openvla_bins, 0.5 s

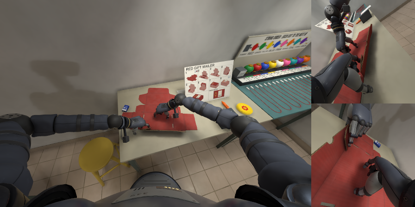R 40 99 762, 0 64 77, -99 -13 10, 49, tips 16 2 124, 16 90 125, 6 44 73, -10 41 64, -21 40 58. L -89 174 678, 8 61 79, -88 42 -23, 56, tips 15 2 125, 16 -96 125, 6 -43 75, -10 -40 66, -21 -39 60. Base. Head 0 50. Camera 1442, 0 -65 -76

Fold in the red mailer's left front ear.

128 128 128 128 128 128 133 128 128 128 128 128 128 128 128 128 128 128 128 128 128 128 104 94 131 127 131 132 61 129 105 128 129 150 127 128 128 126 128 128 126 128 128 126 128 128 128 128 128
